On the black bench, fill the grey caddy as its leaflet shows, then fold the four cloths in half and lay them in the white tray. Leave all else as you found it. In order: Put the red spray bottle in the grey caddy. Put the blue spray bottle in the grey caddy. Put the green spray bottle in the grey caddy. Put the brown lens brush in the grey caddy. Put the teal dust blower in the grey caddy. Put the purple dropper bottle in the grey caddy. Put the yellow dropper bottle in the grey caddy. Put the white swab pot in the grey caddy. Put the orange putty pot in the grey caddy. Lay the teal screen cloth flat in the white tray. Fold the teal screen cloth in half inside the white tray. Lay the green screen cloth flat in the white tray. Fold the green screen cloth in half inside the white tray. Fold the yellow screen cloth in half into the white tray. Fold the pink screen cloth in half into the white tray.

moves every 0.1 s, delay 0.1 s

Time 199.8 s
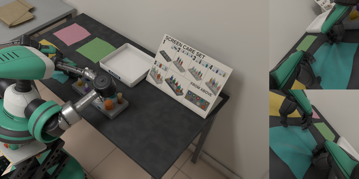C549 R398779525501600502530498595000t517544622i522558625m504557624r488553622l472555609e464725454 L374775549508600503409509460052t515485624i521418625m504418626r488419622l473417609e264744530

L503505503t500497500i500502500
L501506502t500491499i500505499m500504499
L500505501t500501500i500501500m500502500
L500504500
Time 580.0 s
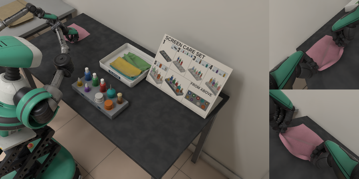C549 R386779610491599510553496584000t515542624i521555626m504554625r487550622l472552609e404737503 L359773635510599493417504444000t514459625i523449626m503450625r487453622l473451609e274742568

Rt500505500m500496500
R499500499t500493499i500504499m500506500r500511501l500508500
Rt500486498i500509499m500511500r500515500l500517501
R499500498t500493499i499502500m500504500r500507500l500506500
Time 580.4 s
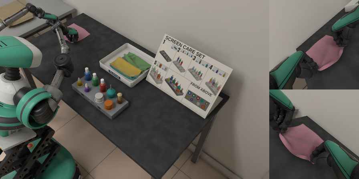C549 R386779610491599510553496584000t515542625i522553626m504552625r487549622l472551609e405736503 L359773635510599493417504444000t514459625i523449626m503450625r487453622l473451609e274742568

R498499497t500493500i500505501m500505501r500506499l500506500
R498499496t500496500i500505500m500505500r500505500l501505499
R498499496t500492500i500510499m500512499r500509500l500508500e503495500
R499499497i500508500m500509500r500508500l500508500
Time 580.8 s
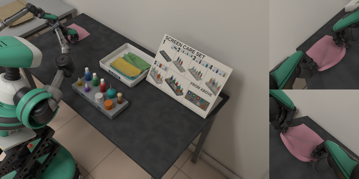C549 R386779609491599510553496585012t515533624i521559626m504559626r487560621l472561609e406736502 L359773635510599493417504444000t514459625i523449626m503450625r487453622l473451609e274742568

R498499497m500504500
hold
R499499498
hold
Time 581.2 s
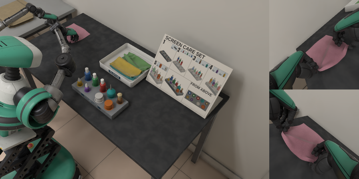C549 R385779608491599510553496585028t515526624i521568625m504569625r487569622l472570609e407735502 L359773635510599493417504444000t514459625i523449626m503450625r487453622l473451609e274742568

hold
hold
R499499500500498499500t500501500i500499500r500499500l500499500
R497498500500496499500t501505500i500497500m500499500r500496500l500496500
R497498501500497499500t500504500i500496500m500496500
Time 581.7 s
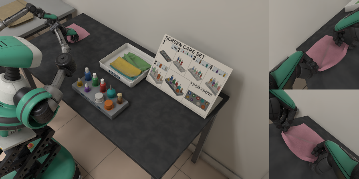C549 R385779608492599509553496585028t515526624i521568625m504568625r487569622l472570609e407735502 L359773635510599493417504444000t514459625i523449626m503450625r487453622l473451609e274742568

Rt500503500m500499500
Rt500500501i500499500m500499500
Rt500501500i500498500r500496500l501496500
Rt500504499i500497499m500498500r500494500l501495500
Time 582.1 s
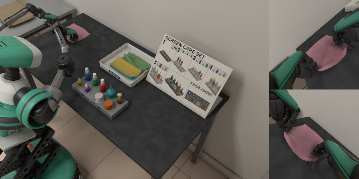C549 R384779608492599509550496586021t515529624i521564626m504566625r487565621l472567609e407735502 L359773635510599493417504444000t514459625i523449626m503450625r487453622l473451609e274742568

Rt500503500i500498500m500496500r500498500l500499500
R499500500t500503500i500499500m500499500r500498500l500498500
Rt500500501m500499500r500502500l500502500
Rr500497500l500497500
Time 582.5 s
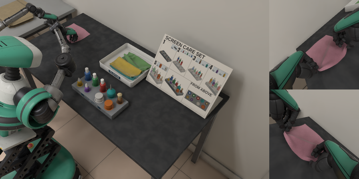C549 R384779608492599509550496586016t515532624i521562625m504564625r487561622l472563609e407735502 L359773635510599493417504444000t514459625i523449626m503450625r487453622l473451609e274742568

Rt500504499i500497500m500498500r500496500l500496500
Rt500502500i500498500r500499500l500499500
Rt500503499i500499500m500499500r500498500l500498500
Rt500505499i500498499m500499500
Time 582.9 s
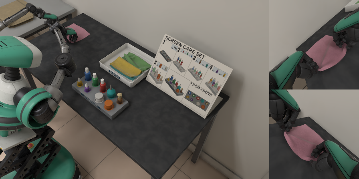C549 R384779608492599509550496586011t515535624i521560625m504562625r487559622l472561609e407735502 L359773635510599493417504444000t514459625i523449626m503450625r487453622l473451609e274742568

Rt500499500i500499500m500501500r500501500l501500500
Rt500503500i500498500m500499500r500498500l500498500
Rt500499501i500500501m500498500r500499500l500500499
Ri500498500m500495500r500499500l500500499
Rt500499500i500499500m499500500r500499500l500499500
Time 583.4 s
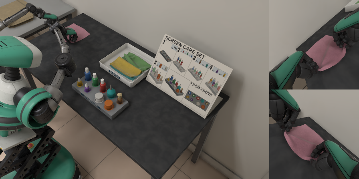C549 R384779608492599509550496586007t515537624i521558625m504561625r487557622l472559609e407735502 L359773635510599493417504444000t514459625i523449626m503450625r487453622l473451609e274742568

Rt500506499i500496499m500499500r500497500l500497501
Rt500502500i500498500m500498500l500499501
Rt500504500i500495500m500495500r500495500l500495500
Rt500503500m500495500r500495500l500494500
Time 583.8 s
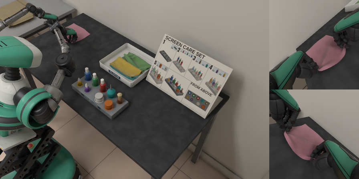C549 R384779608492599509550496586002t515540624i521555625m504559625r487554622l472557610e407735502 L359773635510599493417504444000t514459625i523449626m503450625r487453622l473451609e274742568

Rt500504500i500495500m500495500r500494500
R500500499t500505500i500494499m500495500l501495500
Rt500506500i500493498m500494500
Rt500505499m500494499
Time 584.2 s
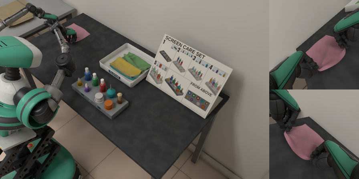C549 R384779608492599509550496586000t515539625i522553626m504553626r487548622l472551610e407735502 L359773635510599493417504444000t514459625i523449626m503450625r487453622l473451609e274742568

Rt500506498m501498499
Rt500510497i498493498m501497498
hold
R500500499
Rt501510497
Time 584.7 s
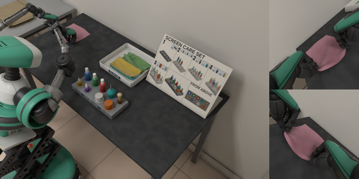C549 R384779608492599509550496586000t515540626i521552626m504551626r487547622l473549610e407735502 L359773635510599493417504444000t514459625i523449626m503450625r487453622l473451609e274742568

R500501499
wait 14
R500500500t501513496i500492497
hold
R500499500
R500498500
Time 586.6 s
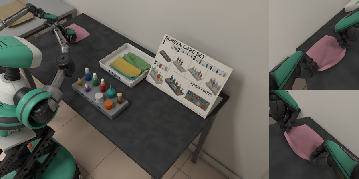C549 R384778608492599509550496586000t514540626i522550626m504551626r487547622l473549610e407735502 L359773635510599493417504444000t514459625i523449626m503450625r487453622l473451609e274742568

R500497499m500496498
R499495499t502512496
R500495500
R500494500
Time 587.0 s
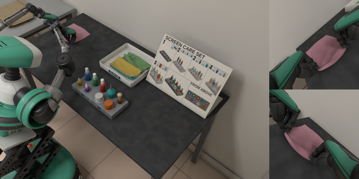C549 R384777608492599509550496586000t514542625i522548625m504552626r487547622l473549610e407734502 L359773635510599493417504444000t514459625i523449626m503450625r487453622l473451609e274742568

R501494499
R501494498
R501494498
R501495499
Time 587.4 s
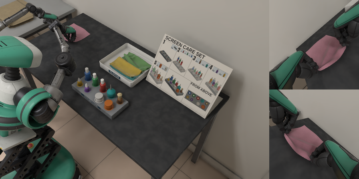C549 R384775607492599509550496586000t514542625i522549625m504551626r487547622l473549610e407733501 L359773635510599493417504444000t514459625i523449626m503450625r487453622l473451609e274742568

R500496499
R500497499
hold
hold
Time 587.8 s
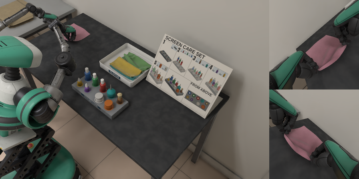C549 R384773607492599509550496586000t514542625i522549625m504551626r487547622l473549610e408732501 L359773635510599493417504444000t514459625i523449626m503450625r487453622l473451609e274742568

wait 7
R500498500t502511496 L500498499
R501496499t502512496i499494498 L501496499
R501493499499500501500 L501493499500499501500
R501491498 L501491499499499501500
R501490498 L501490498499500501500
